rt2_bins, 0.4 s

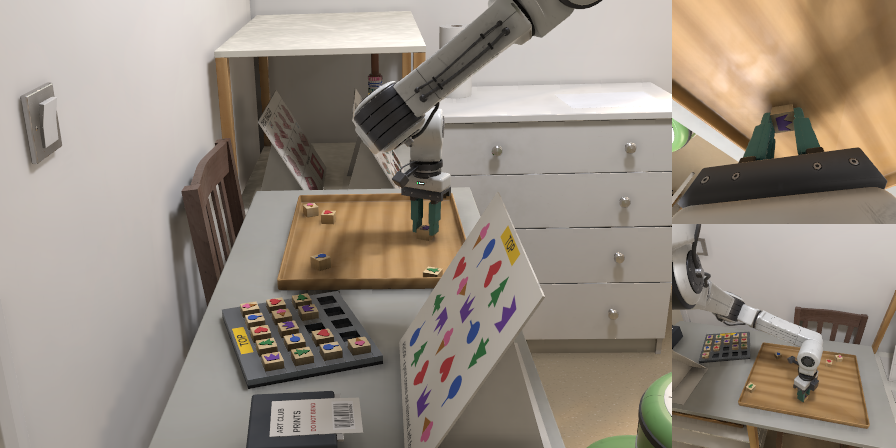R 551 -256 29, 0 0 -100, 88 -47 0, 29. Base. Camera 612 1366 660, 8 -93 -36, -100 -7 -3

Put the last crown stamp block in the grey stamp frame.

0 129 133 167 126 128 139 255 128 128 128
